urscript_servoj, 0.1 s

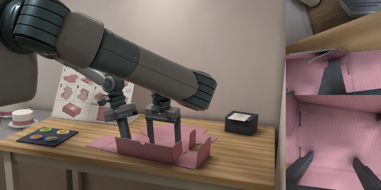R joints 63 26 -83 88 58 -77 48, 657 -115 16, 16 4 -99, -24 97 0, 100. L joints 77 20 -110 96 82 -48 90, 538 -33 20, -5 -36 -93, -24 91 -34, 0. Torso joints 767. Base. Camera -368 -933 529, 72 66 -23, 67 -74 0
servoj([1.0914, 0.4621, -1.4446, 1.5274, 1.0192, -1.3449, 0.8356]) # right
rq_move(57) # right
servoj([1.3397, 0.3547, -1.9129, 1.6727, 1.4337, -0.8322, 1.5646]) # left
rq_move(255) # left
set_torso([0.767])
set_base([0.000, 0.000, 0.0000])

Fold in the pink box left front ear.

servoj([1.0767, 0.4565, -1.4530, 1.5089, 0.9993, -1.3207, 0.8325]) # right
rq_move(56) # right
servoj([1.3432, 0.3532, -1.9051, 1.6437, 1.4678, -0.8377, 1.5232]) # left
set_torso([0.766])
set_base([0.000, 0.000, 0.0002])
